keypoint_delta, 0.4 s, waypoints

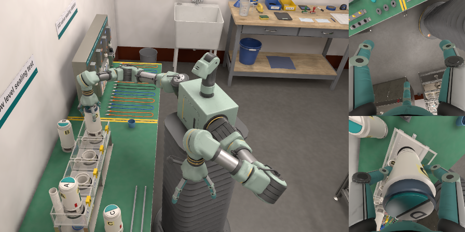R -420 1136 1387, 1 100 0, 100 -1 -5, 74, tips 0 -42 145, 40 24 146, -39 24 146. L 105 921 719, 0 100 0, -17 0 99, 142, tips 0 82 147, 71 -41 147, -71 -41 147. Base. Camera 1447, 3 63 78, 100 -5 0

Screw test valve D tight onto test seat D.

R500519499512500499483501501t500539484i448472468m552472468 L501500500497501499500500499 B500500500
